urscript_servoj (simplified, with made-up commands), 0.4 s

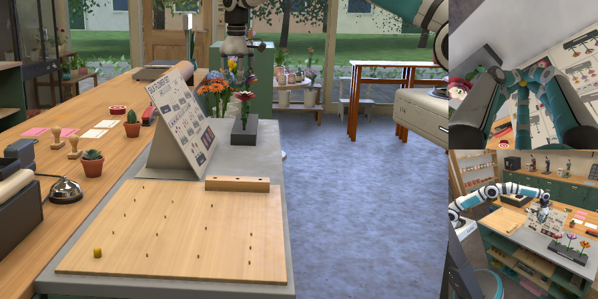R joints 55 58 48 0 74 -47, 473 -591 241, 0 0 -100, 99 -14 0, 9, tips 0 -12 147, 12 -4 146, 7 10 147, -7 10 147, -12 -4 147. Torso joints 822. Base. Camera 656 962 484, -9 -95 -29, -100 9 1
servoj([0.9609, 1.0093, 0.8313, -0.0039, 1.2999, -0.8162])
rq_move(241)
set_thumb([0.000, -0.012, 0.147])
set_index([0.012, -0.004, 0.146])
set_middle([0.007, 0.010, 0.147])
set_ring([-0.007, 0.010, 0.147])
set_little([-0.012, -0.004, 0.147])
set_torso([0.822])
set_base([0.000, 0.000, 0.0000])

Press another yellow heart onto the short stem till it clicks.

servoj([0.9650, 1.0091, 0.8316, 0.0032, 1.2987, -0.8224])
rq_move(255)
set_thumb([0.000, 0.001, 0.139])
set_index([-0.005, 0.002, 0.135])
set_middle([-0.005, -0.006, 0.135])
set_ring([0.005, -0.007, 0.134])
set_little([0.007, 0.002, 0.135])
set_base([-0.008, -0.055, -0.0118])
